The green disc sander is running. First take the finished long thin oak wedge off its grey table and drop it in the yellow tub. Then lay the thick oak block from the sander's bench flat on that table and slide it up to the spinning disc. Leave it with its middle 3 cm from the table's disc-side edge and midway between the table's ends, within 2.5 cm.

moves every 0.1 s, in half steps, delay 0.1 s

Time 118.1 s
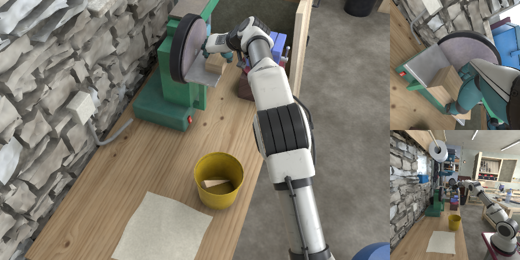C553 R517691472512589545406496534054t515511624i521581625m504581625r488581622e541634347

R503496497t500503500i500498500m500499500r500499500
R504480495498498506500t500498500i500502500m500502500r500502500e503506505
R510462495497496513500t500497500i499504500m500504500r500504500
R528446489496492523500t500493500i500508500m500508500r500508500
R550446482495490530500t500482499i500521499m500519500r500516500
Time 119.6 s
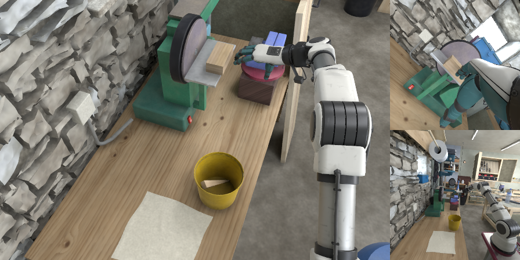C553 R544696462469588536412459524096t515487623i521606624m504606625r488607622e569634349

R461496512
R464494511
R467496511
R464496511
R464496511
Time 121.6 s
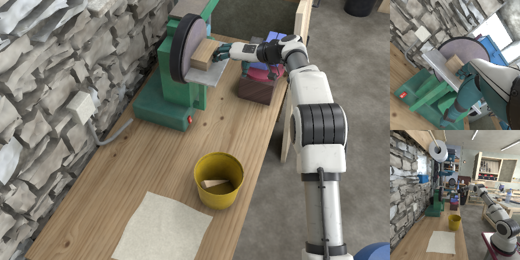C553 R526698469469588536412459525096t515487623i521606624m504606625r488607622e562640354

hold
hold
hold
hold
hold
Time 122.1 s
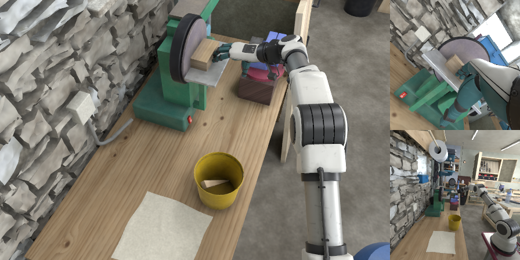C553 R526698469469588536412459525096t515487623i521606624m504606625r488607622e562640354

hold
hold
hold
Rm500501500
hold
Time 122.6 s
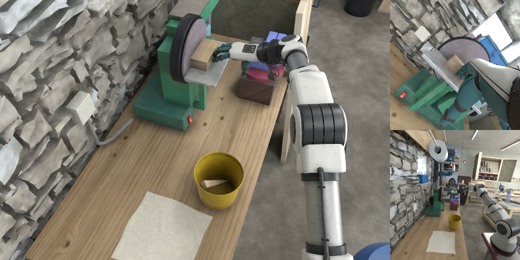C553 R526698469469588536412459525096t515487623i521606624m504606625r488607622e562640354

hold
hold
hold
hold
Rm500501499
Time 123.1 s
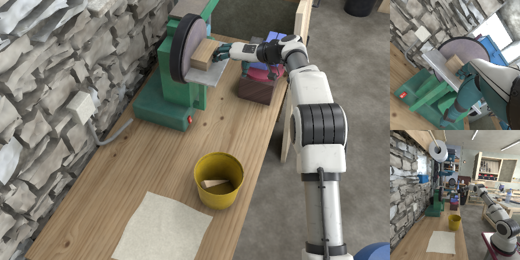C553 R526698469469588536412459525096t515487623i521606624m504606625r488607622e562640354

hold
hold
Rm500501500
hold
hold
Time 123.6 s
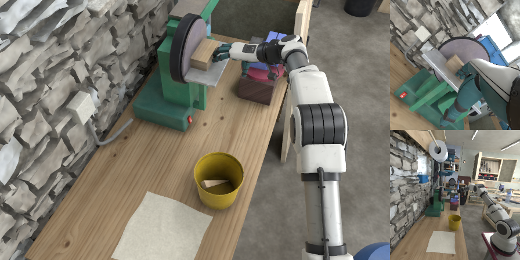C553 R526698469469588536412459525096t515487623i521606624m504606625r488607622e562640354

hold
R504494495
R516488487
R534478476
R551462459m500499500
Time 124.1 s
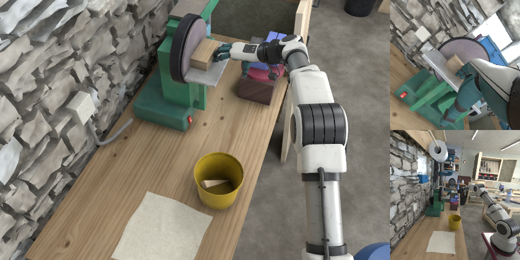C553 R527697468469588536412459525096t515487623i521606624m504607625r488607622e562639353

R560448446
R562438437
R560436436
R547444445
R537458460e506470471
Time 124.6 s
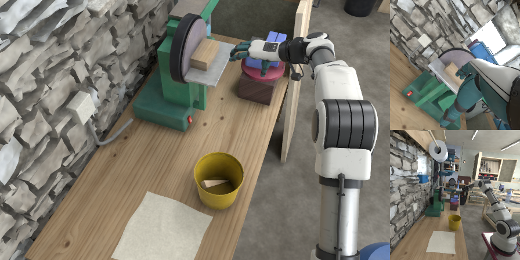C553 R541686455469588536412459525096t515487623i521606624m504606625r488607622e568625342

R519478477e499488489
hold
hold
R500496497
hold
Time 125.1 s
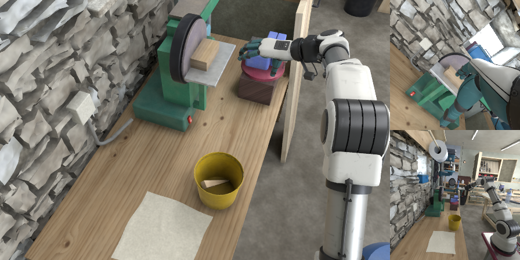C553 R546681450469588536412459525096t515487623i521606624m504606625r488607622e569620338

hold
hold
hold
hold
hold
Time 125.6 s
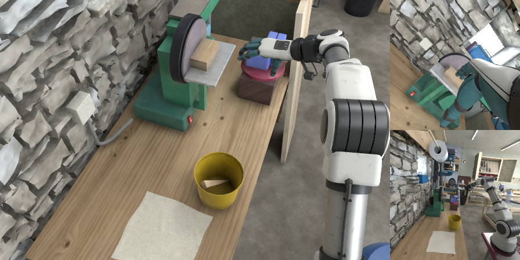C553 R546680450469588536412459525096t515487623i521606624m504606625r488607622e569620338

hold
hold
hold
hold
hold
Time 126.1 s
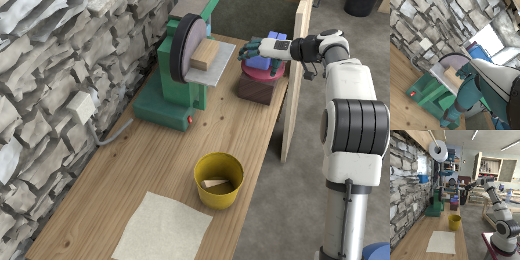C553 R546680450469588536412459525096t515487623i521606624m504606625r488607622e569620338

hold
hold
hold
hold
hold
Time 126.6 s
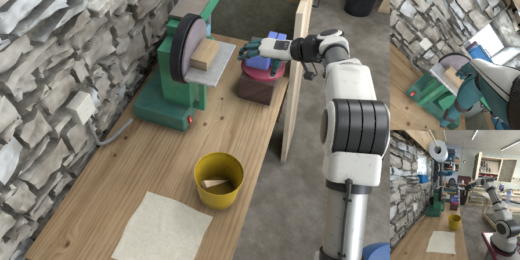C553 R546680450469588536412459525096t515487623i521606624m504606625r488607622e569620338

hold
hold
hold
hold
hold
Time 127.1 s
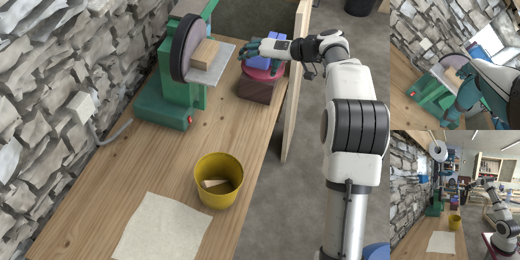C553 R546680450469588536412459525096t515487623i521606624m504606625r488607622e569620338

hold
hold
hold
hold
hold
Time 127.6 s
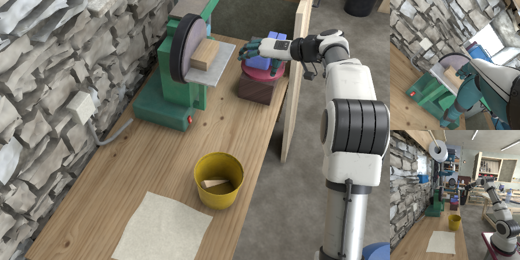C553 R546680450469588536412459525096t515487623i521606624m504606625r488607622e569620338

hold
hold
hold
hold
hold
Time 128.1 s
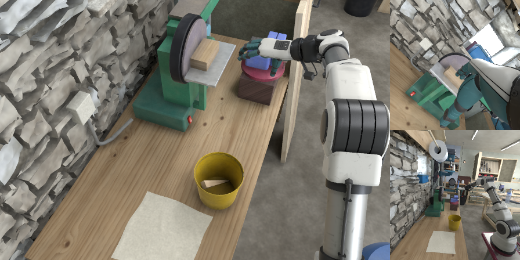C553 R546680450469588536412459525096t515487623i521606624m504606625r488607622e569620338

hold
hold
hold
hold
hold
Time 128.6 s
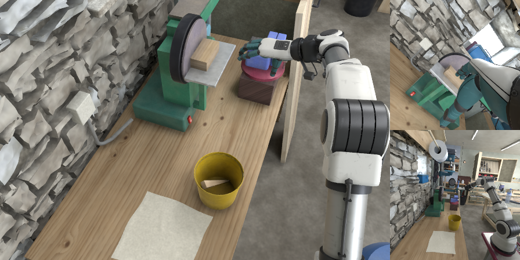C553 R546680450469588536412459525096t515487623i521606624m504606625r488607622e569620338

hold
hold
hold
hold
hold
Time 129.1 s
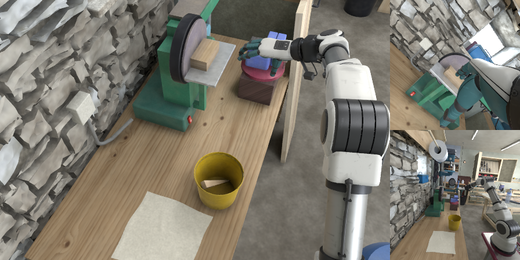C553 R546680450469588536412459525096t515487623i521606624m504606625r488607622e569620338

done
